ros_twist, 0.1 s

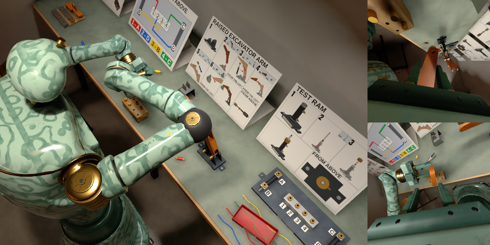R 355 87 309, 35 41 -84, -1 -90 -44, 47. L 429 147 163, -2 -90 -44, 85 -25 46, 36. Base. Camera 54 -658 1267, 31 44 -84, 82 -58 0

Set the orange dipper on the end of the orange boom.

right_twist: {linear: {x: 0.000, y: 0.000, z: 0.000}, angular: {x: 0.00, y: 0.00, z: 0.00}}
right_gripper: {position: 0.047}
left_twist: {linear: {x: 0.000, y: 0.000, z: 0.000}, angular: {x: 0.00, y: 0.00, z: 0.00}}
left_gripper: {position: 0.027}
cmd_vel: {linear: {x: -0.055, y: -0.085}, angular: {z: 0.43}}
